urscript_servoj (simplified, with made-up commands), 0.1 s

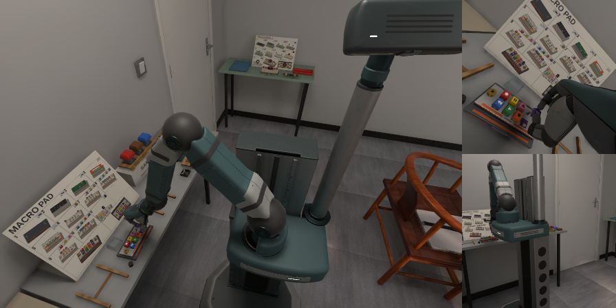R joints 96 38 124 -22 0, 18 -507 820, 0 -5 -100, -12 -99 5, 5, tips 18 32 107, 18 60 108, 6 45 63. Torso joints 617. Base. Camera 479 -19 1691, -74 -16 -65, -21 98 1
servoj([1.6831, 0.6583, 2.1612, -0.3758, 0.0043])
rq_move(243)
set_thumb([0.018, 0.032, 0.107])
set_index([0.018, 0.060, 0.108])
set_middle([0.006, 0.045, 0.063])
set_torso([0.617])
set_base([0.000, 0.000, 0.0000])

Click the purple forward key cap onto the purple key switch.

servoj([1.6850, 0.7135, 2.1591, -0.4322, -0.0115])
rq_move(255)
set_thumb([0.018, 0.040, 0.103])
set_index([0.019, 0.053, 0.105])
set_base([0.000, 0.000, -0.0004])
